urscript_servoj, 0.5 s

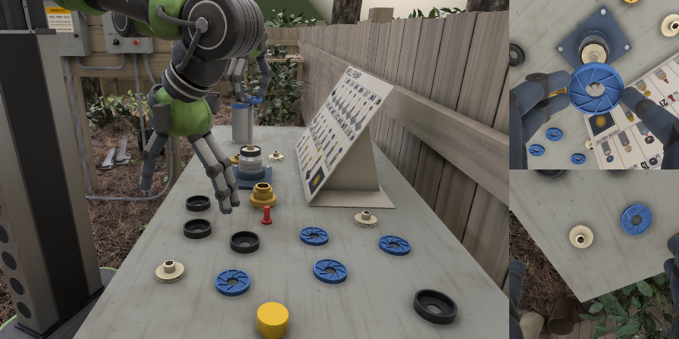R joints 0 39 37 0 -116 0, 600 -221 145, 0 0 -100, 100 0 0, 126, tips 0 -75 146, 12 74 147, -12 74 147. L joints -17 8 97 -41 -98 -104, 523 163 220, 0 1 -100, 37 93 1, 46, tips 0 34 145, 12 -29 146, -12 -30 146. Torso joints 816. Base. Camera 887 -604 365, -39 84 -37, 91 42 1
servoj([0.0000, 0.6806, 0.6431, 0.0000, -2.0212, 0.0001]) # right
rq_move(0) # right
set_thumb([0.000, -0.075, 0.146]) # right
set_index([0.012, 0.074, 0.147]) # right
set_middle([-0.012, 0.074, 0.147]) # right
servoj([-0.2936, 0.1447, 1.6870, -0.7116, -1.7114, -1.8087]) # left
rq_move(162) # left
set_thumb([0.000, 0.034, 0.145]) # left
set_index([0.012, -0.029, 0.146]) # left
set_middle([-0.012, -0.030, 0.146]) # left
set_torso([0.816])
set_base([0.000, 0.000, 0.0000])

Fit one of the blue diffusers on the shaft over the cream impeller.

servoj([0.0000, 0.6813, 0.6414, 0.0000, -2.0204, 0.0001]) # right
servoj([-0.2696, 0.1481, 1.4313, -0.6607, -1.5130, -1.6709]) # left
rq_move(192) # left
set_thumb([0.000, 0.029, 0.145]) # left
set_index([0.012, -0.025, 0.145]) # left
set_middle([-0.012, -0.026, 0.146]) # left
